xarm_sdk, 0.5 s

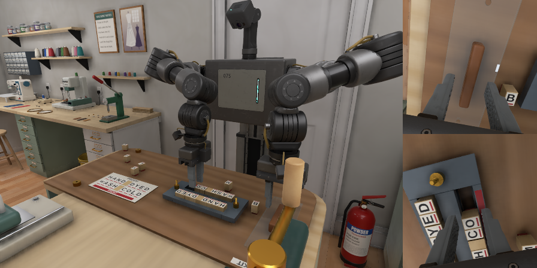R 538 45 59, 1 0 -100, -100 -2 -1, 31. L 545 305 67, 0 0 -100, 2 -100 0, 40. Base. Camera 1103 445 433, -79 -53 -30, -55 84 -2
right.set_servo_cartesian([538.4, 45.3, 58.9, -179.4, -0.1, -88.7])
right.set_gripper_position(242)
left.set_servo_cartesian([545.5, 304.7, 66.5, 179.8, 0.0, 1.3])
left.set_gripper_position(312)
base.move(0.0, 0.0, 0.0)

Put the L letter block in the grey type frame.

right.set_servo_cartesian([524.2, -74.1, 89.8, -179.8, 0.0, -94.9])
right.set_gripper_position(243)
left.set_servo_cartesian([545.3, 304.2, 66.8, 179.8, -0.1, 1.3])
base.move(-0.1, 0.0, 0.0)
